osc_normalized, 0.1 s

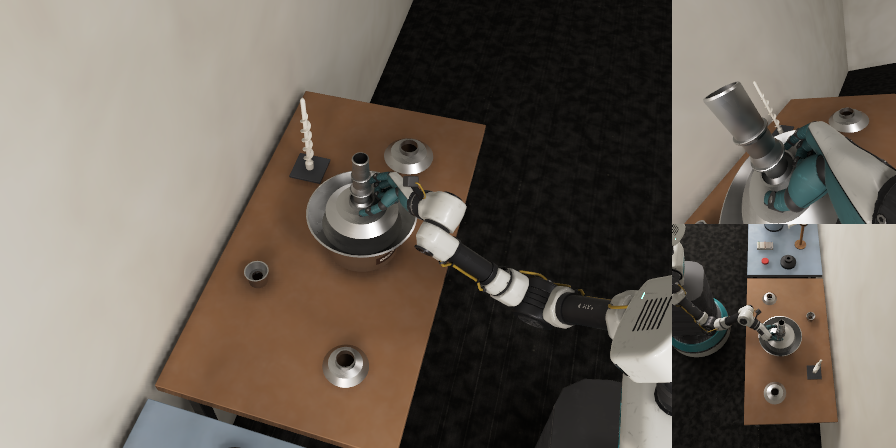R 685 -437 177, 83 18 -53, 22 -98 0, 45, tips 15 6 125, 15 87 125, 6 43 74, -10 41 64, -22 40 58. Base. Camera 417 533 1397, 20 -57 -79, -96 -28 -4

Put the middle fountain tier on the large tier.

[-0.059, -0.014, 0.018, 0.000, 0.000, 0.000, 0.07, 0.000, 0.000, 0.000, 0.000, 0.000, 0.000, 0.000, 0.000, 0.000, 0.000, 0.000, 0.000, 0.000, 0.000, 0.000, 0.000, 0.000, 0.000]
